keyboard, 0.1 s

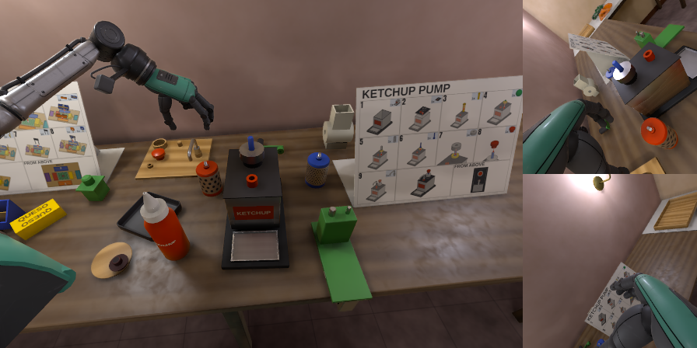R 387 -64 164, -59 37 72, 81 26 53, 96, tips 15 -12 123, 21 106 124, 4 106 125, -13 107 122, -28 104 102. L -191 320 508, 1 99 14, -100 2 -3, 70, tips 15 -4 125, 24 -89 126, 6 -89 125, -10 -40 66, -21 -39 60. Base. Head 22 39. Camera 520, -3 70 71, 100 4 0

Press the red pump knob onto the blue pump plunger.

L> a20 f8 w10 i1 q2
